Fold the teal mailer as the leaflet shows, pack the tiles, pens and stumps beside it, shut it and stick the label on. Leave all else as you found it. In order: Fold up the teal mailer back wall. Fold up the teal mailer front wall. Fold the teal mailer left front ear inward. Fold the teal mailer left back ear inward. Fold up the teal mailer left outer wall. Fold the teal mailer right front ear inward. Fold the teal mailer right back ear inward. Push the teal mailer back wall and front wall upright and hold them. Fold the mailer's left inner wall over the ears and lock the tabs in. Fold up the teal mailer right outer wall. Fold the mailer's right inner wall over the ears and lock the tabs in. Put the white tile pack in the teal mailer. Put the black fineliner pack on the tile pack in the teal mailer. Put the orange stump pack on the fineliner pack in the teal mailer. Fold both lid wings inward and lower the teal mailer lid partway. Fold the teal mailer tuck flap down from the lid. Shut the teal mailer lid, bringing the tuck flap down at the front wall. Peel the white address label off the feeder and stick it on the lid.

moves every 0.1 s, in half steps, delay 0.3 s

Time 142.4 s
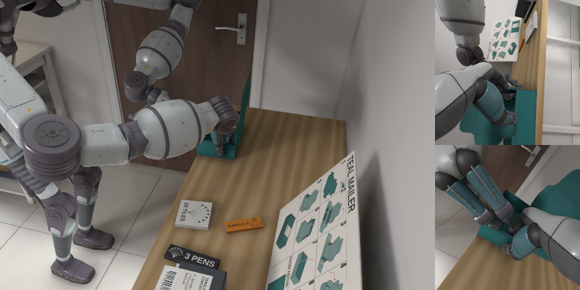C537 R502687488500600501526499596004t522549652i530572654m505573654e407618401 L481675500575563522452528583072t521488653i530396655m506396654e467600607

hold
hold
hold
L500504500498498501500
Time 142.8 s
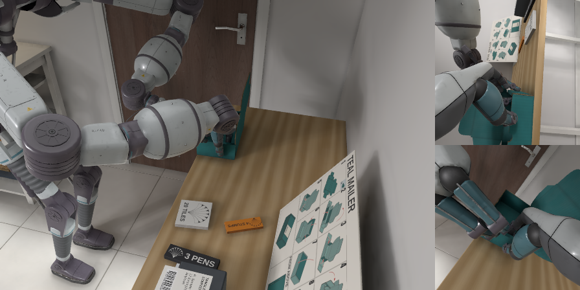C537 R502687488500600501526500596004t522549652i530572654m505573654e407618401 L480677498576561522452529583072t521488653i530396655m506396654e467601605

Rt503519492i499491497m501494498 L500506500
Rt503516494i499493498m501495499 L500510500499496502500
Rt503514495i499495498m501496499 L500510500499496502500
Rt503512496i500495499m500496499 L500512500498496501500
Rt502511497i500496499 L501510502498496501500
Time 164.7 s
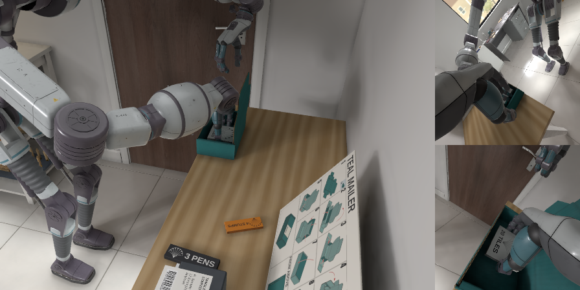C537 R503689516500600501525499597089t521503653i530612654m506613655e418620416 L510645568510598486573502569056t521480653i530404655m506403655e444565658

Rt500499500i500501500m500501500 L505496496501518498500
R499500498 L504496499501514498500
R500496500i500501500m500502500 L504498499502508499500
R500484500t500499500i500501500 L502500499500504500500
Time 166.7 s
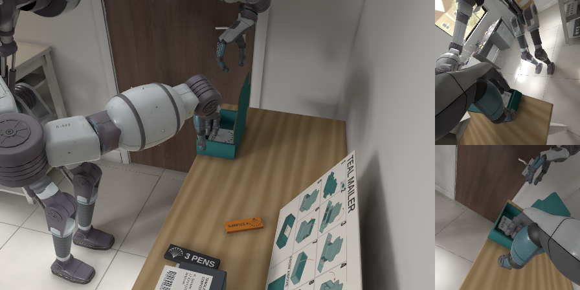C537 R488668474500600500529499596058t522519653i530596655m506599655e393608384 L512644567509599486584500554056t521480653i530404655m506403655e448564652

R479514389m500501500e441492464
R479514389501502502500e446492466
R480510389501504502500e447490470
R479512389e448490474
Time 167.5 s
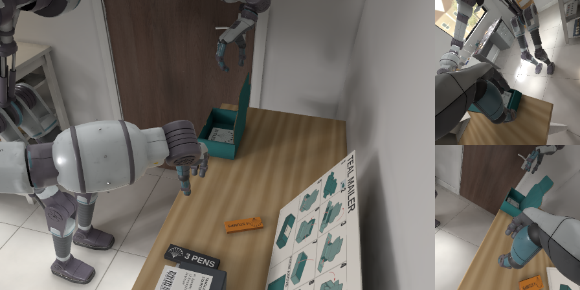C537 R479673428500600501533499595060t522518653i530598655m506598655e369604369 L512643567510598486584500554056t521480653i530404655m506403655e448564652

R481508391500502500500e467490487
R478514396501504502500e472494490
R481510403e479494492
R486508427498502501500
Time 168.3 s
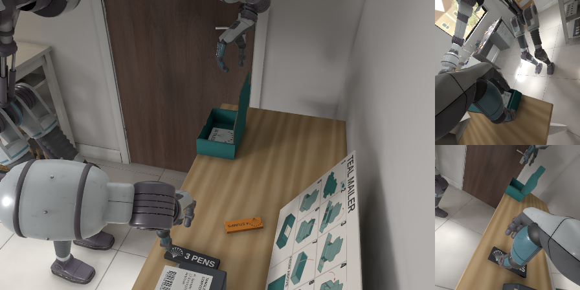C537 R471677389500600501536499593060t522518653i530598655m506598655e357602364 L512644567510598486584500554056t521480653i530404655m506403655e448564652

R499510498
R499522496
R499540496498500501500
R501550496
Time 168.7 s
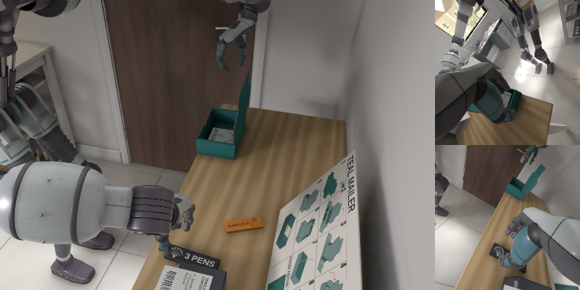C537 R471677388500600501536499593060t522518653i530598655m506598655e357602364 L512644567510598486584500554056t521480653i530404655m506403655e448564652

R501554498
R500548500e509514508
R500536500
R499522498
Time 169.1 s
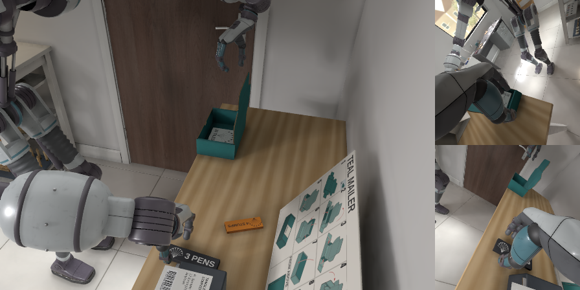C537 R470687387500600500536500593060t522518653i530598655m506598655e359606366 L512644567510599486584500554056t521480653i530404655m506403655e448564652

R498512501
R498512501t500502500i500498500m500498500
Rt500505500i500495500m500495500
hold
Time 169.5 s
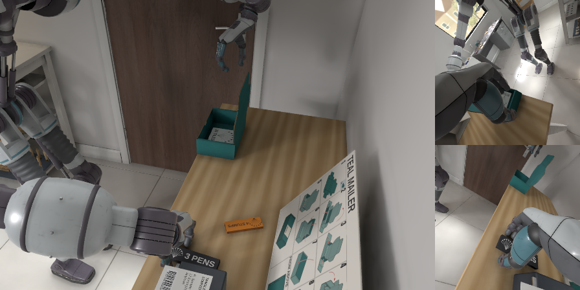C537 R471691387500600500536500593060t521518653i530598655m506598654e360607367 L512643568510598486584500554056t521480653i530404655m506403655e448564652

Ri500495500m500495500
Rm500495500
Rt500505500i500495500m500495500
Rt500505500i500495500m500495500
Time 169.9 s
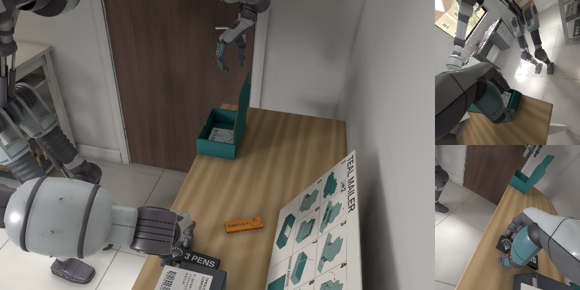C537 R471691387500600500536500593057t521518653i530597655m506593654e360607367 L512644568510598486584500554056t521480653i530404655m506403655e448564652

Rt500505500m500495500
Rt500506500i500495500m500495500
Ri500495500m500495500
Rt500506500i500494500m500495500
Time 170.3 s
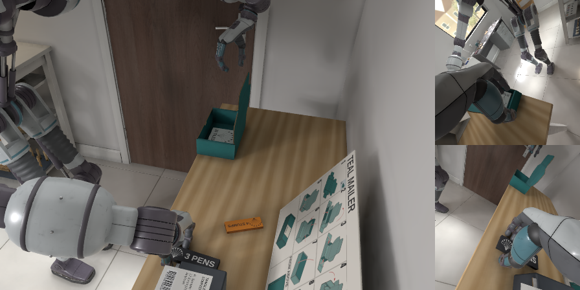C537 R471691387500600500536500593052t521519654i530596655m506588654e360607367 L512644568510598486584500554056t521480653i530404655m506403655e448564652

Rt500507500m500495500
Ri500494500m500495500
Rt500503500i500493500m499500500
Rt500502499m500501499
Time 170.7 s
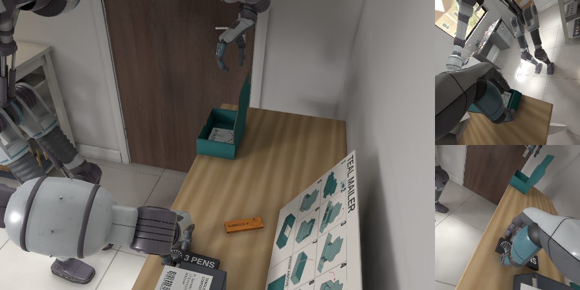C537 R471691387500600500536500593045t521522654i530593655m506581655e360607367 L512644568510598486584500554056t521480653i530404655m506403655e448564652

Ri500492499
Ri500492499
Ri500492499
Ri500494500
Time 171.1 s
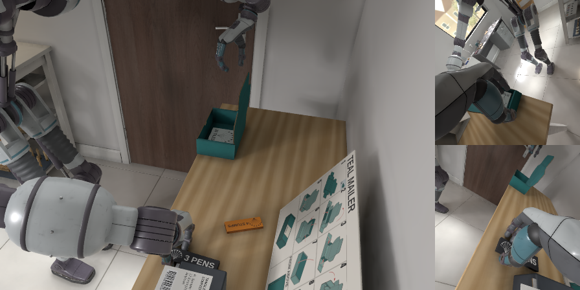C537 R471691387500600500536500593044t521522654i530591655m506582654e360607367 L512644568510598486584500554056t521480653i530404655m506403655e448564652

Ri500494500
Ri500494500
Ri500492499
hold
Ri500491499
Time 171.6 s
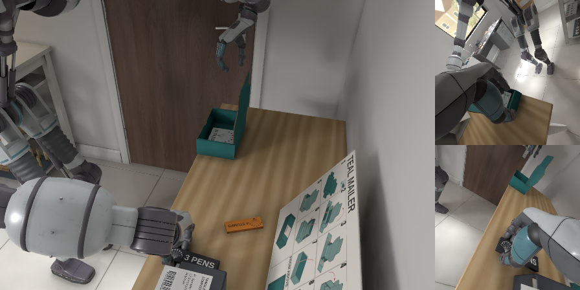C537 R471691387500600501536499593041t521523653i529586655m506582654e360608367 L512643568510598486584500554056t521480653i530404655m506403655e448564652

hold
Rt500506500i500496499
Rt501512498i500493498m500497499
Rt501517497i500490497m500496499
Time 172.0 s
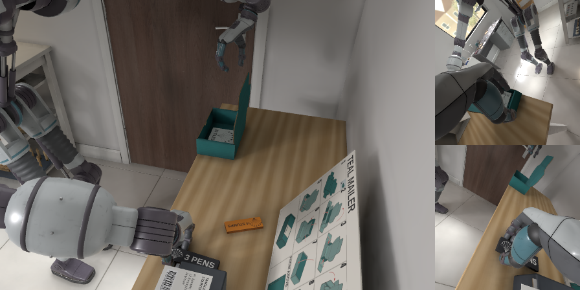C537 R471691387500600501536499593038t521523653i529582655m506582654e360608367 L512643568510598486584500554056t521480653i530404655m506403655e448564652

hold
Ri500489497m500494498
hold
hold
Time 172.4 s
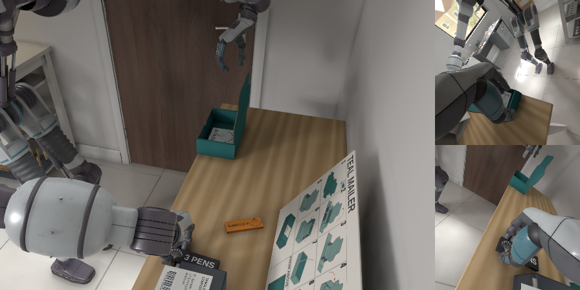C537 R471691387500600500536499593035t521526653i530581655m506582654e360608367 L512643568510598486584500554056t521480653i530404655m506403655e448564652

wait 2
R497504497
R497492497
R499470496
R501446498
R500428500
R500422506499502503500e492468488
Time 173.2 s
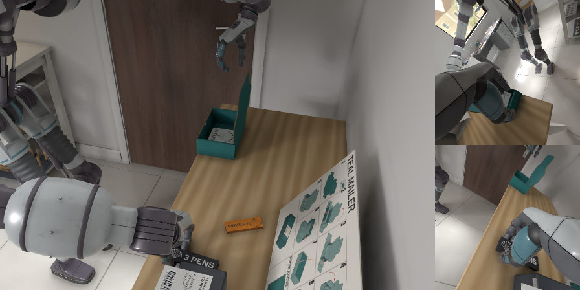C537 R470690387500600500536500593035t521526653i530580655m506581654e359607366 L512644567510599486584500554056t521480653i530404655m506403655e448564652

R505426524501506502500e492466488
R509438543500512500500
R514456571500518500500
R516470593500524500500
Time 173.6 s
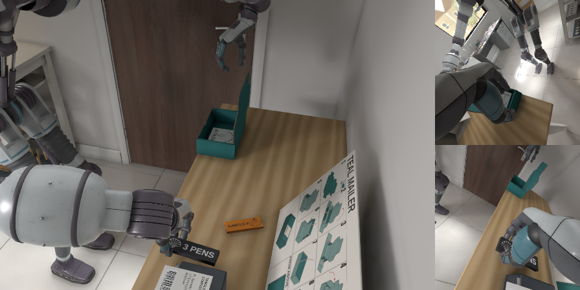C537 R470677387500600499536501593035t521526653i530580655m506581654e357602365 L512643567510598486584500554056t521480653i530404655m506403655e448564652

R518480605500528500500
R519484609500528500500e511494501
R521484611502528499500e518494503
R521484611501528498500e525498507
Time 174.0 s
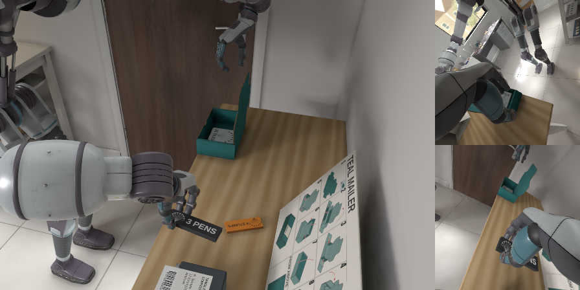C537 R473667401499600499548501588035t521526653i530580655m506581654e356599363 L512643567510599486584500554056t521480653i530404655m506403655e448564652

R520482611501528498500e530502510
R520484611500528500500e538504514
R520484611500530500500e545506518
R521482611501530498500e551508522
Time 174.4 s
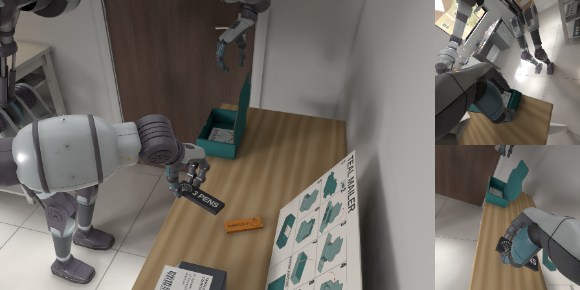C537 R478663426499600499566501575035t521526653i530580655m506581654e362598365 L512643567510599486584500554056t521480653i530404655m506403655e448564652

R519488609501528498500e556516527
R520490605499528498500e562520531
R520498600500526500500e566524538
R521504596500526500500e565530543
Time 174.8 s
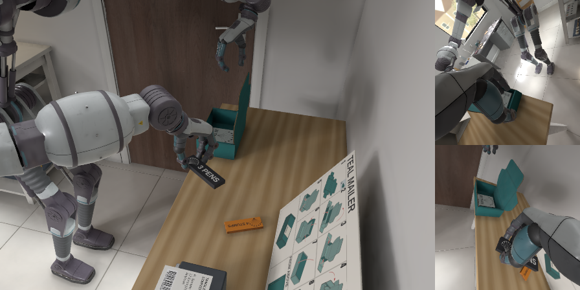C537 R482660449499600500580501559035t521526653i530580655m506581654e372600369 L512644567509599486584500554056t521480653i530404655m506403655e448564652

R521512594499524498500e565534549
R520516592499524498500e565536553
R520516592499524498500e564536558
R519518590500524500500e566538564
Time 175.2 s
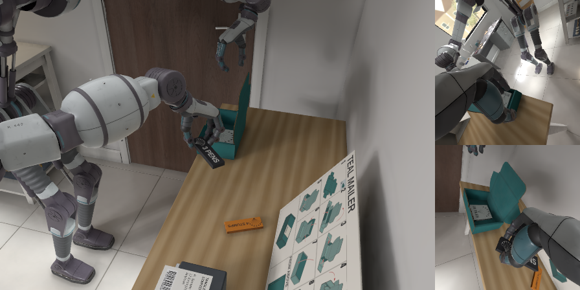C537 R486659467499600500589501545035t521526653i530580655m506581654e383603375 L512643567510598486584500554056t521480653i530404655m506403655e448564652

R520518592500524500500e565538568
R522518592499524498500e564536572
R520516592499524498500e561534577
R519516590500524500500e559532582
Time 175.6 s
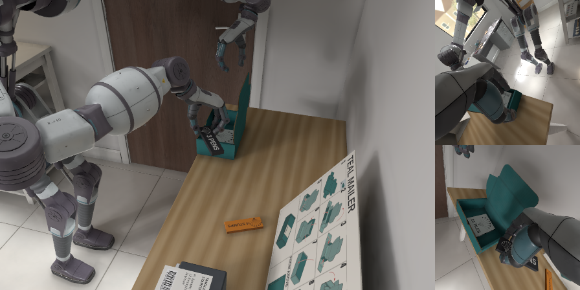C537 R491663489499600500596501527035t521526653i530580655m506581654e400613391 L512644567510599486584500554056t521480653i530404655m506403655e448564652

R519516590500524500500e556530587
R519516590499524498500e555528592
R519516588499522498500e551526591
R516514581498520499500e544522587
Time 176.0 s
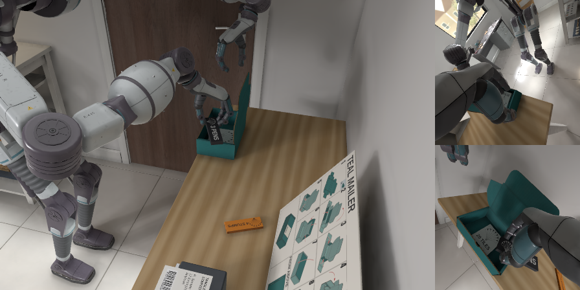C537 R495666505499600501599501512035t521526653i530580655m506581654e409618403 L512643567510599486584500554056t521480653i530404655m506403655e448564652

R513510561498516501500e531514568
R509508541500510500500e519508547
R503506518
hold
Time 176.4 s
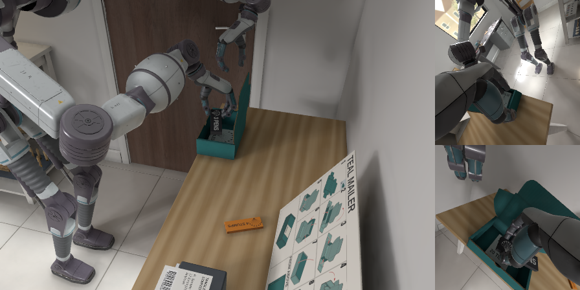C537 R500669525499600500600501495035t521526653i530580655m506581654e421624425 L512644567510599486584500554056t521480653i530404655m506403655e448564652

R499500498
hold
hold
hold
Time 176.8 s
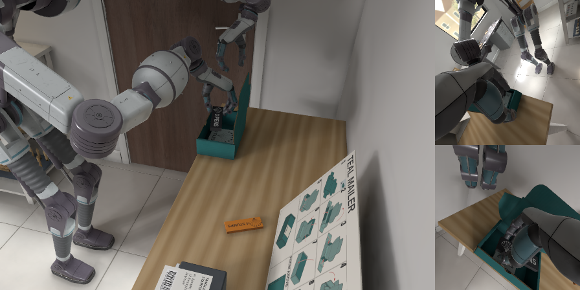C537 R500671528499600500600501492035t521526653i530580655m506581654e422624428 L512644567510599486584500554056t521480653i530404655m506403655e448564652

R506508500
R514516498499500498500
R520532496
R522544495
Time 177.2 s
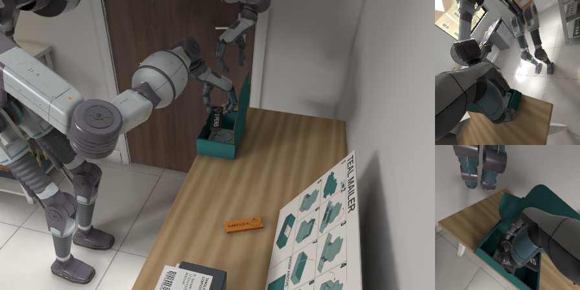C537 R501670529499600500600501492035t521526653i530580655m506581654e422624428 L512644568510599486584500554056t521480653i530404655m506403655e448564652

R517552495
R511552496499500498500e495516506
R506546498
R502536499
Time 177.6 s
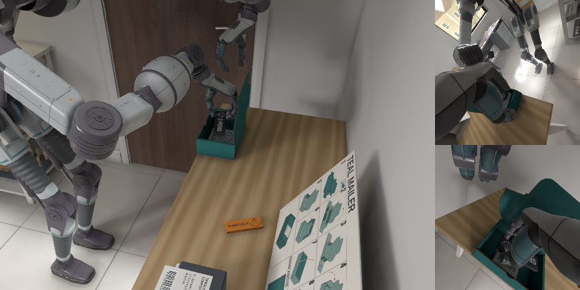C537 R505678528500600500600500492035t521526653i530580655m506581654e421628430 L512644567510599486584500554056t521480653i530404655m506403655e448564652

R501522502
R500514500t501511498i500493498m500496499
Rt500504500i500497500m500499500
Rt500499500i500501500m500501500
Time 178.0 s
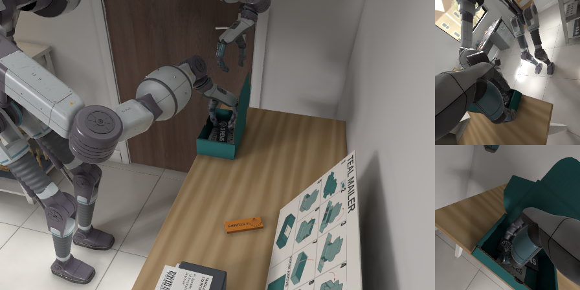C537 R506686527500600500600500492035t521526653i530580655m506581654e420630430 L512644567510598486584500554056t521480653i530404655m506403655e448564652

hold
Ri500501500m500501500
Rt500499500i500501500m500501500
Rt500497500i500503500m500504500
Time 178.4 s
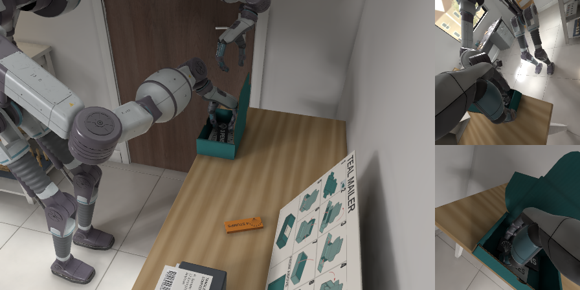C537 R506688527500600500600500492038t521524653i530582655m506582654e420631430 L512644567510599486584500554056t521480653i530404655m506403655e448564652

hold
Rm500504500
Rt500498500
Rt500497500
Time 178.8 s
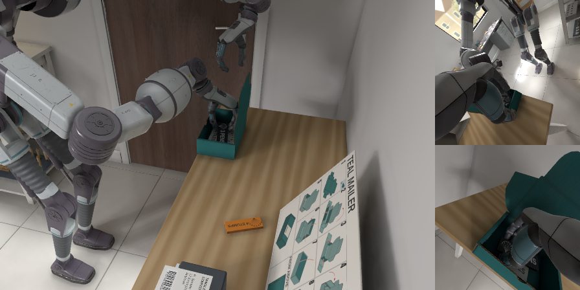C537 R506688527500600500600500492042t521523653i530584655m506585654e420631430 L512644567510599486584500554056t521480653i530404655m506403655e448564652

R500498500m500502500
R500494500
R500482500t501497500
R498468501
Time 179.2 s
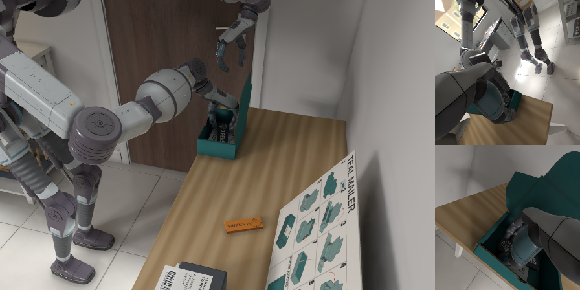C537 R506688527500600500600500492043t521522653i530585655m506586654e420631430 L512644567510599486584500554056t521480653i530404655m506403655e448564652

R494446502e513474494
R489428499500502500500t500496500i500501500m500503500e514466490
R483426484498506501500t500493500i500508500m500511500
R473442466499512502500t500494500i500512500m500511500
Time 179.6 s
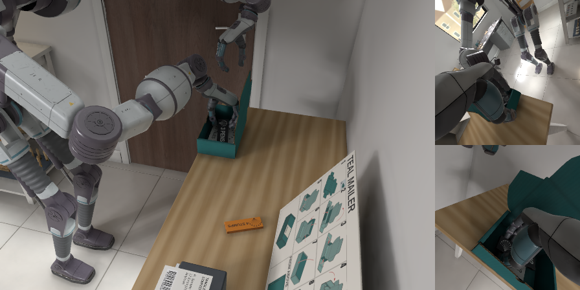C537 R505683527500600500600500491044t521522653i530585655m506586654e420630430 L512644567510599486584500554056t521480653i530404655m506403655e448564652

R470464438501520502500t500498500m500507500
R472480410500528500500t500501500e470498442
R471496394500532500500t500503500e462500436
R472498387498534501500t500503500e457500436
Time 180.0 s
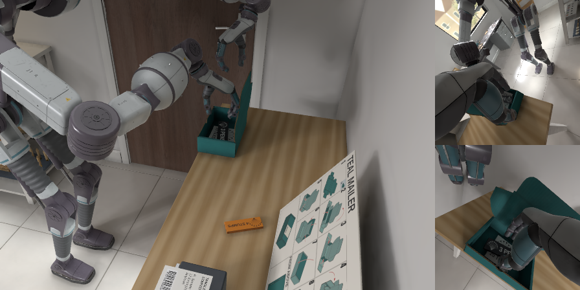C537 R501669521500600500599500483061t521515653i530596655m506597654e420625424 L512644568509598486584500554056t521480653i530404655m506403655e448564652

R469500386499534502500e454502439
R470500388499536502500e453502441
R472502387499536502500e451500444
R475500386498536501500e452498446
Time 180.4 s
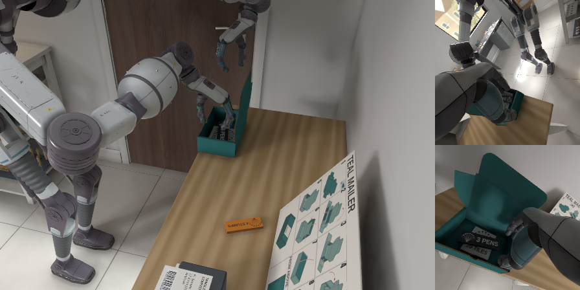C537 R494668499501600500592499461059t522518653i530597655m506597654e411625410 L512643567510598486584500554056t521480653i530404655m506403655e448564652

R486504387498536501500e456498453
R500508391499534502500e463498461
R522510395499534502500e475494474
R540514398498534501500e487494485
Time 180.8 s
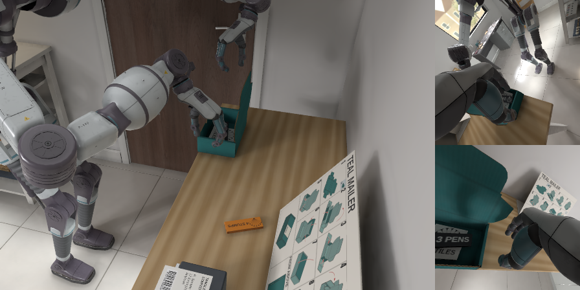C537 R489668476501600500579499439059t522518653i530597655m506597654e401625399 L512644567510598486584500554056t521480653i530404655m506403655e448564652

R550518399498536501500e496496493
R553518400498536501500e501496498
R555516399499534498500e507494502
R555516399498534499500e510494505
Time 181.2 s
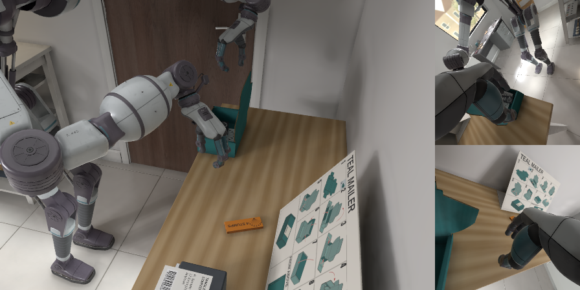C537 R496670454500600500562500421058t522518653i530597655m506597654e397624395 L512644567510598486584500554056t521480653i530404655m506403655e448564652

R555516399498534499500e516494510
R554516402498534499500e519494513
R552516404499532498500e522494516
R548514412499530498500e525494520
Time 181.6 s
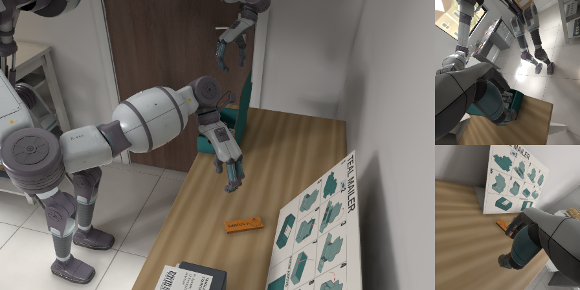C537 R507674433499600500540500409058t522518653i530597655m506597654e400623396 L512643567510599486584500554056t521480653i530404655m506403655e448564652

R538510432498524499500e522494518
R526508454498516499500e517494514
R512504479
R505500494
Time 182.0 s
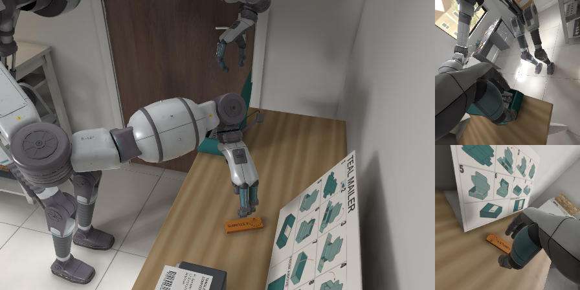C537 R515676416499600501522501402058t522518653i530597655m506597654e403622399 L512644567510599486584500554056t521480653i530404655m506403655e448564652

hold
hold
R501512498
R501524496t500501500i500498499m500499500
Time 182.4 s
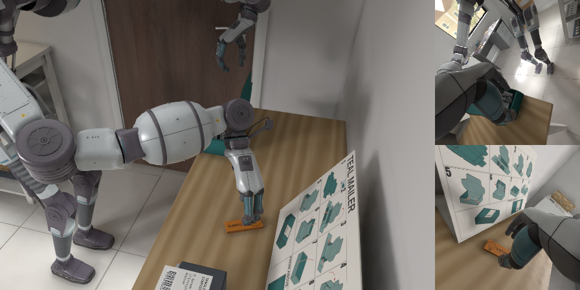C537 R518677412500600500517500401058t522518653i530597655m506597654e405621401 L512644567510599486584500554056t521480653i530404655m506403655e448564652

R501542496500498500500t500505500i500495499m500496500
R503550495i500495500
R501556498t499500500i500501500m500500501
R501550498t500503500i500499500m500499500
